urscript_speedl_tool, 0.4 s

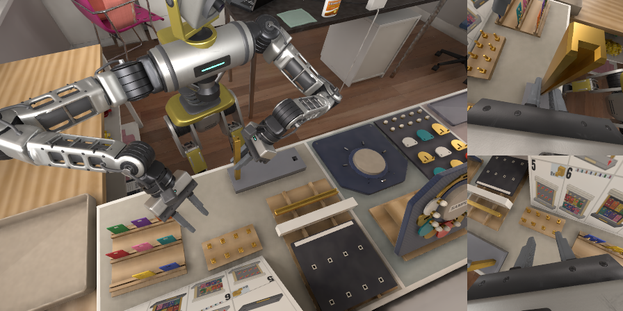R -107 533 165, 50 79 -36, -58 0 -81, 40. L -7 554 340, -64 74 -23, -34 1 94, 16. Base. Camera 1491, -2 83 55, 100 3 0

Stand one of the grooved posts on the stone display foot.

speedl(in_tool([0.000, 0.000, 0.000, 0.00, 0.00, 0.00]), a=5) # right
rq_move(162) # right
speedl(in_tool([-0.007, -0.001, 0.006, 0.00, 0.00, 0.00]), a=5) # left
rq_move(255) # left
set_base([0.000, 0.000, 0.000])
